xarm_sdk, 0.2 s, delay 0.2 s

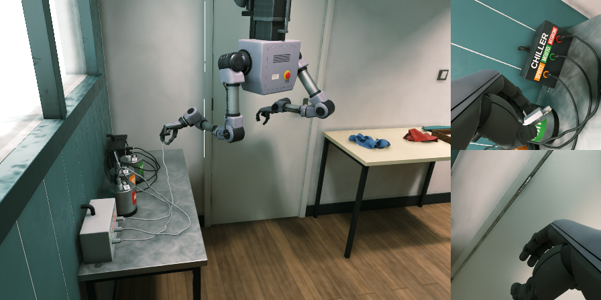R 290 -284 201, 32 1 -95, 94 14 32, 34, tips 15 22 124, 23 72 125, 5 71 125, -11 40 66, -27 37 60. L 364 416 185, -15 50 -85, -78 -59 -21, 10, tips 15 -34 124, 22 -61 125, 5 -57 125, -12 -43 56, -28 -40 50. Base. Camera -1207 1299 878, 71 -60 -38, -64 -77 3
right.set_servo_cartesian([289.9, -283.5, 201.1, 161.5, 2.3, 98.0])
right.set_gripper_position(304)
right.move_thumb(15.2, 22.2, 124.2)
right.move_index(22.7, 71.8, 125.1)
right.move_middle(5.0, 71.4, 125.1)
right.move_ring(-11.3, 40.2, 66.1)
right.move_little(-27.0, 37.3, 59.5)
left.set_servo_cartesian([363.5, 416.0, 185.2, -166.1, 28.4, -46.3])
left.set_gripper_position(91)
left.move_thumb(14.8, -33.8, 124.0)
left.move_index(21.7, -61.4, 125.3)
left.move_middle(5.0, -56.7, 124.9)
left.move_ring(-11.8, -42.8, 55.8)
left.move_little(-27.7, -39.8, 50.4)
base.move(0.0, 0.0, 0.0)

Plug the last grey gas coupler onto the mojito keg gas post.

right.set_servo_cartesian([289.8, -283.4, 201.1, 161.5, 2.3, 97.9])
right.set_gripper_position(303)
right.move_thumb(15.1, 22.3, 124.2)
right.move_index(22.4, 71.8, 125.1)
right.move_middle(5.0, 71.8, 124.7)
right.move_ring(-11.4, 40.2, 66.2)
right.move_little(-27.3, 37.2, 59.6)
left.set_servo_cartesian([350.2, 442.8, 226.6, -160.5, 42.5, -52.1])
left.set_gripper_position(0)
left.move_thumb(18.7, -62.5, 111.1)
left.move_index(20.7, -45.2, 119.3)
left.move_middle(5.0, -43.1, 117.7)
left.move_ring(-11.7, -42.9, 55.7)
left.move_little(-27.4, -39.5, 50.7)
base.move(0.0, 0.1, 0.0)
